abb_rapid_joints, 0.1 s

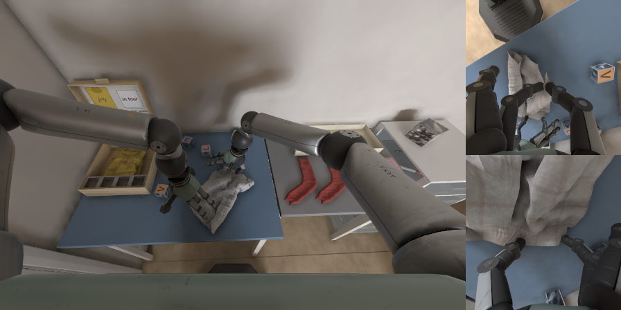R joints 69 11 -90 64 -64 -11 62, 587 17 847, 6 23 -97, 24 94 23, 60, tips 0 -40 145, 23 102 129, 0 38 146, -23 103 129. L joints 98 36 -114 128 -71 -6 62, 380 152 964, -1 0 -100, 47 88 0, 0, tips 0 12 144, 23 -78 145, 0 -6 145, -23 -89 140. Torso joints 827. Base. Head 0 52. Camera 131 1 1546, 61 0 -79, 0 -100 0
T_ROB_R: MoveAbsJ [69.0,10.6,-89.9,63.6,-64.4,-10.9,62.5], vmax, fine, tool0;
T_ROB_R: g_MoveTo 59.6;
T_ROB_R: Set_thumb [0.0,-39.7,144.8];
T_ROB_R: Set_index [23.0,102.3,129.2];
T_ROB_R: Set_middle [0.0,37.7,146.5];
T_ROB_R: Set_ring [-23.0,102.7,129.0];
T_ROB_L: MoveAbsJ [98.0,35.5,-113.9,128.4,-71.1,-6.2,62.3], vmax, fine, tool0;
T_ROB_L: g_MoveTo 0.0;
T_ROB_L: Set_thumb [0.0,11.8,143.7];
T_ROB_L: Set_index [23.0,-77.6,145.3];
T_ROB_L: Set_middle [0.0,-5.8,144.7];
T_ROB_L: Set_ring [-23.0,-88.8,140.2];
Set_torso [827.1];
Set_base [0.0,0.0,0.0];
Set_head [0.0,52.1];

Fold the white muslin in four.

T_ROB_R: MoveAbsJ [68.7,12.0,-89.7,64.8,-64.2,-10.9,62.1], vmax, fine, tool0;
T_ROB_R: g_MoveTo 62.2;
T_ROB_R: Set_thumb [0.0,-41.9,145.2];
T_ROB_R: Set_index [23.0,102.4,129.1];
T_ROB_R: Set_middle [0.0,38.4,146.5];
T_ROB_R: Set_ring [-23.0,102.4,128.8];
T_ROB_L: MoveAbsJ [98.6,34.9,-113.2,127.9,-71.4,-5.1,62.1], vmax, fine, tool0;
T_ROB_L: Set_thumb [0.0,3.2,140.2];
T_ROB_L: Set_index [23.0,-77.5,145.3];
T_ROB_L: Set_middle [0.0,6.5,138.3];
T_ROB_L: Set_ring [-23.0,-89.0,140.4];
Set_head [0.0,52.2];
